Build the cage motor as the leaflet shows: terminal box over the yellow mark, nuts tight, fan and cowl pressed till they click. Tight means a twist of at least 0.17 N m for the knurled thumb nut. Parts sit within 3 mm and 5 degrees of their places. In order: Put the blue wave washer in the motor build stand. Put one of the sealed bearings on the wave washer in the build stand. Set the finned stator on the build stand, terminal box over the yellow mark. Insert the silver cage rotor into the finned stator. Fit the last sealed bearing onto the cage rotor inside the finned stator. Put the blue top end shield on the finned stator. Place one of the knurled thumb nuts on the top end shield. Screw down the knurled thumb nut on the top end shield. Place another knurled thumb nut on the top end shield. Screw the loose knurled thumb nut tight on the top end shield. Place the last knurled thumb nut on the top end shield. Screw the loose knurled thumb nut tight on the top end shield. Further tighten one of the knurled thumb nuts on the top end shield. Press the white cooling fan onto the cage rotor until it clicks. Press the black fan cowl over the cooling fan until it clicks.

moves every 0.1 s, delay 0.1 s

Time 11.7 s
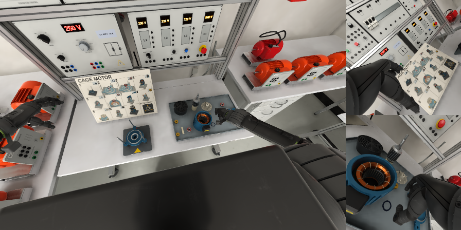C560 R569661335500600500492500600026t513513590i513566591m505537563r492534556l483533550e616590257 L388597306510591541479542412081t513510603i518411604m503410605r489410602l476412586e389592200

R501535499
R501534499
R501529499
R501520499
hold
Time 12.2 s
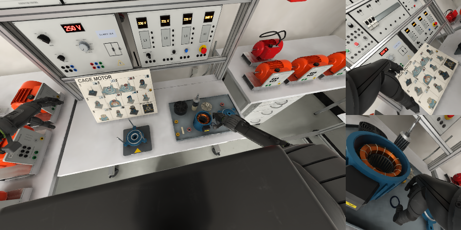C560 R569673335500600500491500600026t513513590i513566591m505537563r492534556l483533550e611598256 L388597306510591541479542412081t513510603i518411604m503410605r489410602l476412586e389592200

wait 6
R501500500
hold
hold
hold
R500506499502500500500
R500513499503500500500
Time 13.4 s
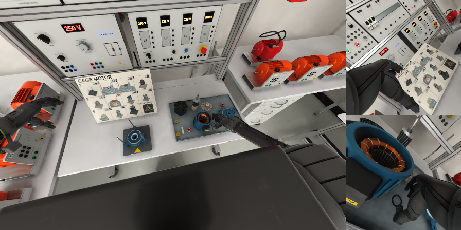C560 R569675335500600500492500600026t513513590i513566591m505537563r492534556l483533550e610599256 L388597306510591541479542412081t513510603i518411604m503410605r489410602l476412586e389592200

R500517498503500500500
R500516498
hold
R500505499501500500500
hold
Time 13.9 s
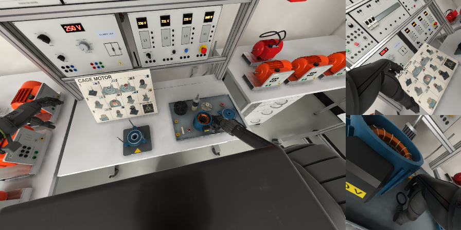C560 R569680335500600503491497600026t513513590i513566591m505537563r492534556l483533550e607602254 L388597306510591541479542412081t513510603i518411604m503410605r489410602l476412586e389592200

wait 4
R500501499
hold
hold
R500500500
hold
hold
R500501500
hold
hold
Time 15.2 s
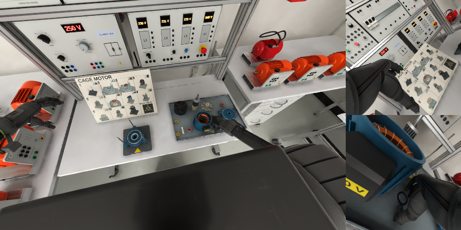C560 R569680335500600503491497600025t513513590i513566591m505537563r492534556l483533550e607603254 L388597306510591541479542412081t513510603i518411604m503410605r489410602l476412586e389592200

Rt501502500i500497500
Rt501504500i500495500
Ri501495500
R501500499i501495500
Ri501495500
Rt500502500i500495500
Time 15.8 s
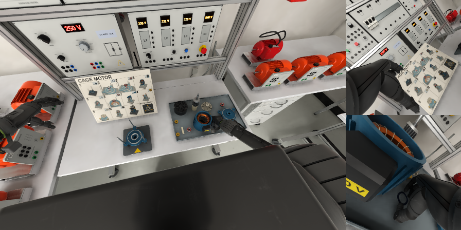C560 R569681335500600503491497600018t514517590i514559591m505537563r492534556l483533550e607603254 L388597306510591541479542412081t513510603i518411604m503410605r489410602l476412586e389592200

R500500500t500502500i500495500
Rt500504500i500495500
R500501500t500501500i500498499m500500499r500500499
Rm500500497r500500498l500500498
Rt500501499
Rm500500497r500500497 L501499500
Rl500500498
hold
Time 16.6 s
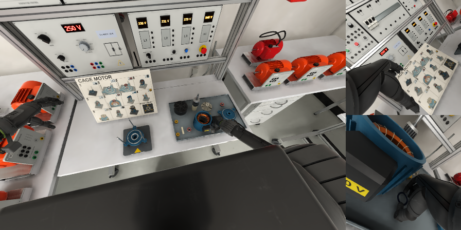C560 R569681335500600503491497600017t513518590i514557591m505537559r492534552l482533547e607603254 L388597306510591541479542412081t513510603i518411604m503410605r489410602l476412586e389592200

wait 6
R500492500
R500482499
R499467499500499500500
R496455498500498500500
R489444497500495500500
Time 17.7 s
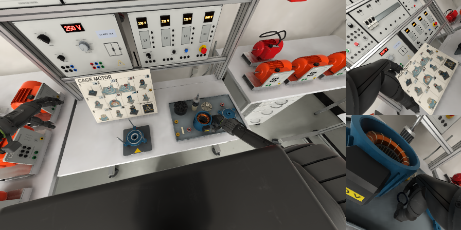C560 R569674335500600503491497600016t514518590i514557591m505537559r492534552l482533547e610598254 L388597306510591541479542412081t513510603i518411604m503410605r489410602l476412586e389592200

R482438495500493500500
R475435494500490501500
R471434493499488501500
R468434492499487501500
R467434492499486500500
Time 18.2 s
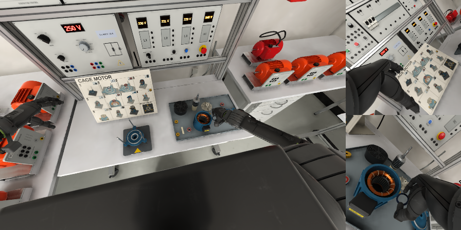C560 R561649334500600504480496598016t514518590i514557591m505537559r492534552l482533547e618585259 L388597306510591541479542412081t513510603i518411604m503410605r489410602l476412586e389592200

R467434492500486500500
R466434492500486500500
R466435491499485500500
R464436491499485500500
R463437491499484500500e491499531
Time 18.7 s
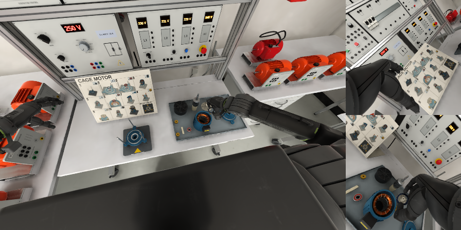C560 R547623331499600503462497592016t514518590i514557591m505537559r492534552l482533547e620577268 L388597306510591541479542412081t513510603i518411604m503410605r489410602l476412586e389592200

R460438491499483501500e486500538
R457440491499482501500e482499546
R454442490500481501500e477496552
R450446488500479500500e470489559
R446451487500477500500e467478561
